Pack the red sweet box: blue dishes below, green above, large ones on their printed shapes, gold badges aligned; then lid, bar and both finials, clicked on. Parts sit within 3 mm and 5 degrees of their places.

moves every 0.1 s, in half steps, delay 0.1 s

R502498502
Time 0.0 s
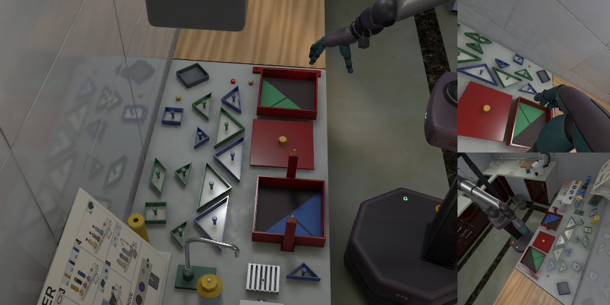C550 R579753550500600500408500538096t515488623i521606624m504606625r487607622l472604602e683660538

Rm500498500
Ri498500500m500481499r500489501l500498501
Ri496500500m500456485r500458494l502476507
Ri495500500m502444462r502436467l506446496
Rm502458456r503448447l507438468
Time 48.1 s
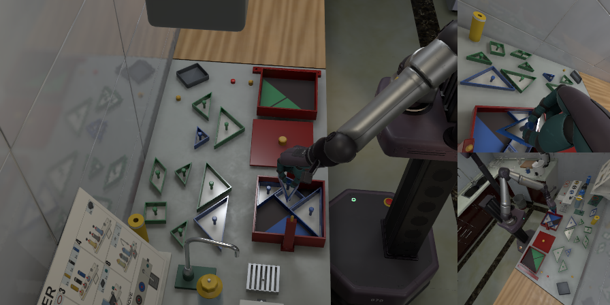C550 R542786466499600500425500566003t516534625i517559625m506545563r490543556l478541551e629680479

R487618550500542500500
R490622540500532500500
R494616527500522500500
R499594518500512500500
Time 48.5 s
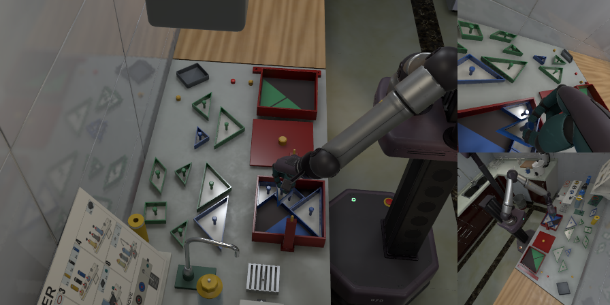C550 R540804472499600500440500580003t516534625i517559625m506545563r490543556l478541551e622692469

R499570510
R503542506
hold
hold
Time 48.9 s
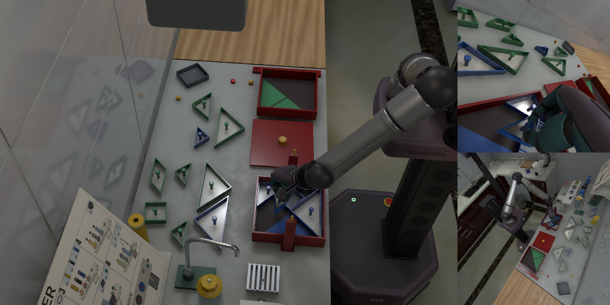C550 R540814473500600500442500581003t516534625i516559625m506545563r490543556l478541551e619698465

hold
hold
R500502502500504500500
R498508502500506500500
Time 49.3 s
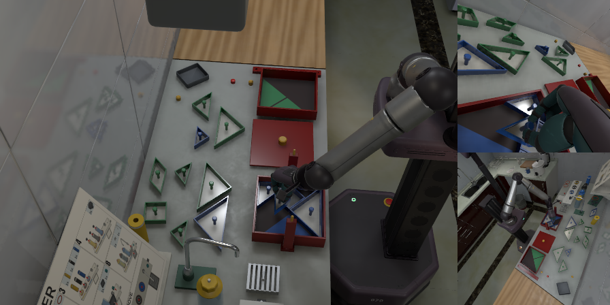C550 R540814473500600500442500582003t516534625i516559625m506545563r490543556l478541551e619698465

R498514500
R498518502500504500500
R500520502
R502520502
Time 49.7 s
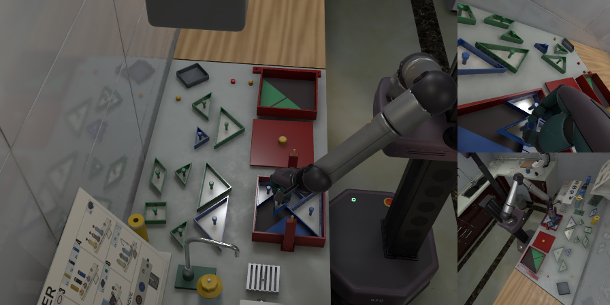C550 R539817473500600500444500583003t516534625i517559625m506545563r490543556l478541551e618701464

R502520500
R502520500
R502520502
R502520502
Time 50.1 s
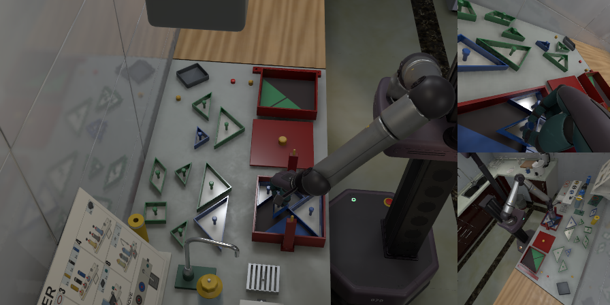C550 R539820473500600500444500583003t516534625i517559625m506545563r490543556l478541551e617703463

R502520502
R502520502
R500520502
R500520502
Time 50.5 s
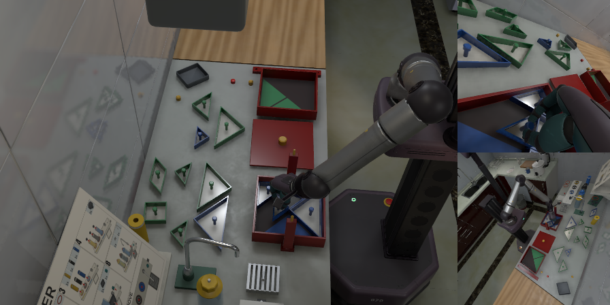C550 R539824473500600500444500583003t516534625i517559625m506545563r490543556l478541551e616706461

R500518502
R502516502t500510497i500492498
hold
R502504502
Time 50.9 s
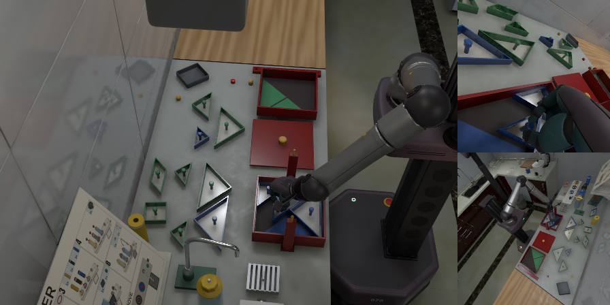C550 R539826473500600500444500583003t515534624i515560626m506545562r490543556l478541551e615708460

hold
hold
Rt501504499i501495499
R502498502t500501500i500501500
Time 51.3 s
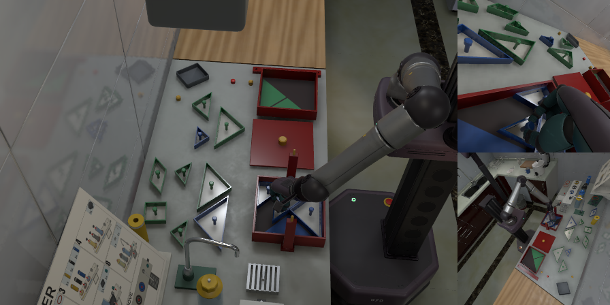C550 R540826473500600500444500583003t515534624i515560626m506545562r490543556l478541551e615708460

Rt500498500i500502500
R500494502t500496500i499504500
R500482502i499504500
R500466502500498500500t500500499i499500500m500500501r500500501
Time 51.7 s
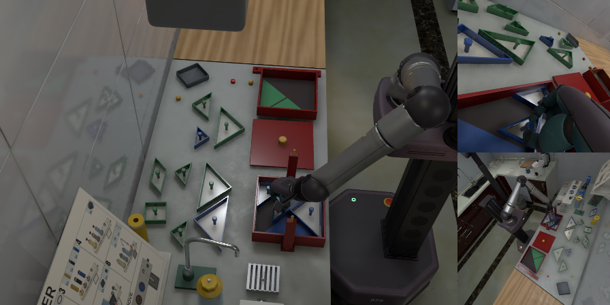C550 R539825473500600500444500583009t515530625i515564626m506545562r490543556l478541551e615707461

R494444501500490500500t500498500i500502500m500500502r500499502l501498503
R488430500500480500500m500499504r500498506l500498505
R479430497500468500500i500501499m500499506r500499504l500499504
R473438496500460500500m500497506r500497504l500500502
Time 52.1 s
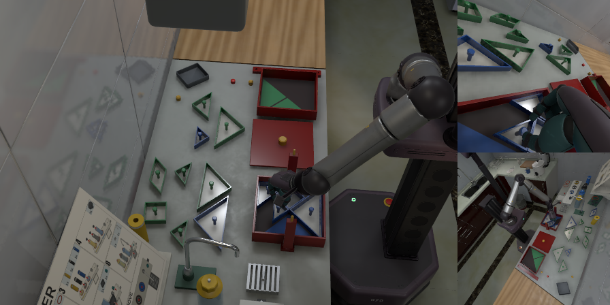C550 R538817473500600500437500578011t515529625i515566626m506544566r490541560l478539555e617700464

R467452495500452500500m500499506r500498504l500500502
R465462495500450500500m500500505
R463472495500448500500
R465476495498448502500r500501501l501500502
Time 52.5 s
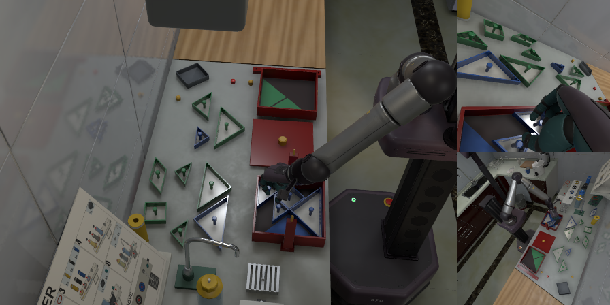C550 R532810472500600500419500559010t515529625i515565625m506543573r490539564l478539557e617694469

R465480493498448502500m500500502r500501501
R465480493498448502500r500501501
R465484493500448500500r500500501l500500501
R465484493500448500500l500500501
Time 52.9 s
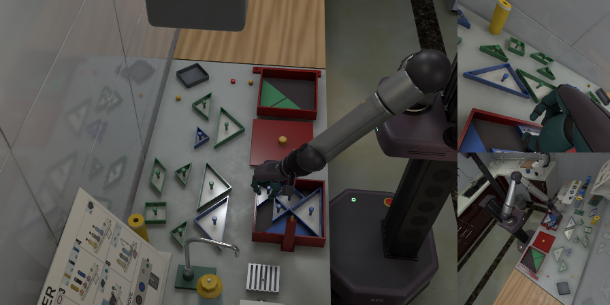C550 R526807470500600500405500531010t515529625i515565625m507543574r490540566l479539559e613691474

R463486495500448500500
R465486495498448502500
R465488495498448502500
R465490495498448502500
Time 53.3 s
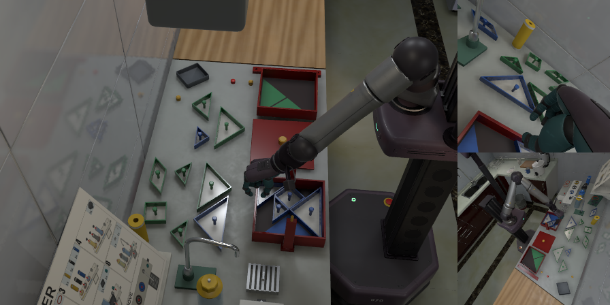C550 R520805469500600500400500504010t515529625i515565625m507543574r490540566l479539559e606687481

R465490493500448500500
R463492495500448500500
R463492493500448500500
R463492495498448500500
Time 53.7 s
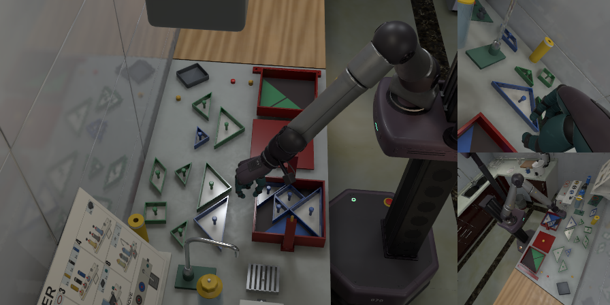C550 R515805468500600500402500479010t515529625i515565625m507543574r490540566l479539559e594684493

R465494493498450500500
R465494495498450500500
R465496493498448500500
R463496495498448500500
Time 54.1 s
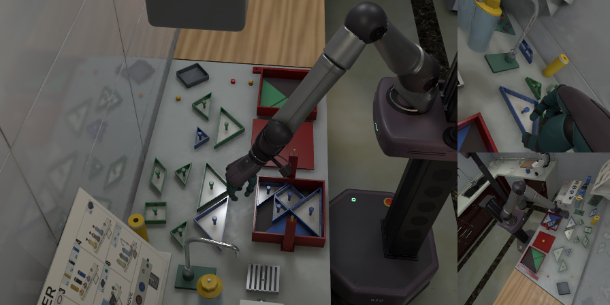C550 R509805467501600501413501450010t515529625i515565625m507543574r490540566l479539559e580686514

R461496496498448500500
R461496496498448502500
R461498496498448500500
R463500493496448501500e433632633
